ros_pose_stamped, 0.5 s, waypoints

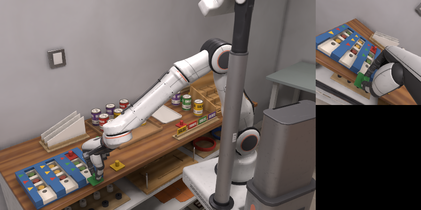R 241 542 70, 6 2 -100, 96 28 7, 4, tips 21 47 176, 23 80 178, 9 63 90, -14 60 80, -31 59 72. Base. Camera -713 709 820, 82 -38 -44, -42 -91 0
pose: {position: {x: 0.2410, y: 0.5417, z: 0.0696}, orientation: {x: 0.601, y: 0.799, z: 0.028, w: 0.017}}
gripper: {position: 0.0037}
thumb: {thumb_x: 0.0215, thumb_y: 0.0468, thumb_z: 0.1764}
index: {index_x: 0.0231, index_y: 0.0803, index_z: 0.1782}
middle: {middle_x: 0.0092, middle_y: 0.0632, middle_z: 0.0896}
ring: {ring_x: -0.0144, ring_y: 0.0599, ring_z: 0.0798}
little: {little_x: -0.0311, little_y: 0.0592, little_z: 0.0722}
base: {forward: 0.0000, left: 0.0000, turn_left: 0.000}

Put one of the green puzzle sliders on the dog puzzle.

pose: {position: {x: 0.3558, y: 0.5730, z: 0.0621}, orientation: {x: 0.609, y: 0.793, z: 0.015, w: 0.011}}
gripper: {position: 0.0000}
thumb: {thumb_x: 0.0235, thumb_y: 0.0568, thumb_z: 0.1734}
index: {index_x: 0.0241, index_y: 0.0703, index_z: 0.1752}
middle: {middle_x: 0.0092, middle_y: 0.0642, middle_z: 0.0886}
ring: {ring_x: -0.0148, ring_y: 0.0604, ring_z: 0.0796}
little: {little_x: -0.0305, little_y: 0.0591, little_z: 0.0721}
base: {forward: 0.0000, left: -0.0001, turn_left: 0.000}
